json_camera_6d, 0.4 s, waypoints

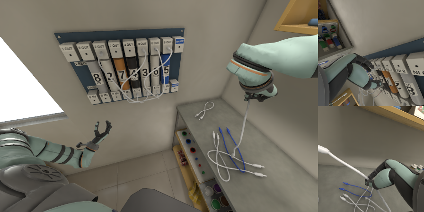R 321 -26 377, 13 36 92, 96 17 -21, 0, tips 10 34 104, 15 39 104, 6 38 53. L -330 100 622, 5 -100 -5, -65 0 -76, 37, tips 13 -15 105, 18 -64 105, 3 -64 106. Base. Head 20 40. Camera 1503, -1 -75 -66
{"right": {"position": [0.321, -0.026, 0.377], "rotation": [0.231, -0.919, 0.320, 0.964, 0.170, -0.206], "gripper": 0.000, "thumb": [0.010, 0.034, 0.104], "index": [0.015, 0.039, 0.104], "middle": [0.006, 0.038, 0.053]}, "left": {"position": [-0.330, 0.100, 0.622], "rotation": [-0.762, -0.072, 0.644, -0.646, 0.002, -0.764], "gripper": 0.037, "thumb": [0.013, -0.015, 0.105], "index": [0.018, -0.064, 0.105], "middle": [0.003, -0.064, 0.106]}, "base": [0.000, 0.000, 0.000], "head": [0.347, 0.699]}

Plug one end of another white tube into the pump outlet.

{"right": {"position": [0.321, -0.026, 0.377], "rotation": [0.230, -0.919, 0.320, 0.964, 0.170, -0.206], "gripper": 0.000, "thumb": [0.016, 0.062, 0.091], "index": [0.020, 0.014, 0.089], "middle": [0.006, 0.038, 0.052]}, "left": {"position": [-0.330, 0.100, 0.622], "rotation": [-0.762, -0.072, 0.644, -0.646, 0.002, -0.764], "gripper": 0.037, "thumb": [0.013, -0.015, 0.105], "index": [0.018, -0.065, 0.105], "middle": [0.003, -0.064, 0.106]}, "base": [0.000, 0.000, 0.000], "head": [0.347, 0.699]}
